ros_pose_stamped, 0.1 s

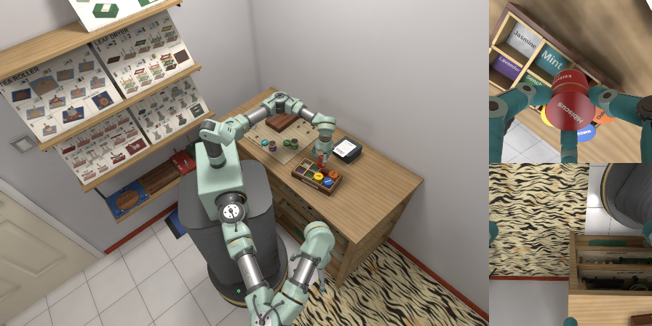R 299 -400 259, 0 0 -100, 0 100 0, 142, tips 0 -82 147, 71 41 147, -71 41 147. L 531 167 142, -1 0 -100, 95 32 -1, 41, tips 0 27 146, 24 -14 145, -26 -17 146. Base. Camera 134 -742 1306, -1 65 -76, 98 -16 -14
right_pose: {position: {x: 0.2986, y: -0.4001, z: 0.2589}, orientation: {x: 0.000, y: -1.000, z: -0.001, w: 0.001}}
right_gripper: {position: 0.1421}
right_thumb: {thumb_x: 0.0000, thumb_y: -0.0818, thumb_z: 0.1467}
right_index: {index_x: 0.0707, index_y: 0.0408, index_z: 0.1467}
right_middle: {middle_x: -0.0707, middle_y: 0.0408, middle_z: 0.1467}
left_pose: {position: {x: 0.5314, y: 0.1670, z: 0.1419}, orientation: {x: -0.583, y: -0.812, z: 0.002, w: 0.004}}
left_gripper: {position: 0.0413}
left_thumb: {thumb_x: 0.0000, thumb_y: 0.0273, thumb_z: 0.1457}
left_index: {index_x: 0.0240, index_y: -0.0139, index_z: 0.1454}
left_middle: {middle_x: -0.0259, middle_y: -0.0168, middle_z: 0.1459}
base: {forward: 0.0000, left: 0.0000, turn_left: 0.000}

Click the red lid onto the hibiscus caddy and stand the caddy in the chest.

right_pose: {position: {x: 0.2985, y: -0.4000, z: 0.2589}, orientation: {x: 0.000, y: -1.000, z: -0.001, w: 0.001}}
left_pose: {position: {x: 0.5367, y: 0.1437, z: 0.1401}, orientation: {x: -0.583, y: -0.812, z: 0.003, w: 0.001}}
left_gripper: {position: 0.0263}
left_thumb: {thumb_x: 0.0000, thumb_y: 0.0010, thumb_z: 0.1335}
left_index: {index_x: -0.0062, index_y: 0.0037, index_z: 0.1273}
left_middle: {middle_x: 0.0069, middle_y: 0.0032, middle_z: 0.1263}
base: {forward: 0.0001, left: 0.0000, turn_left: 0.000}
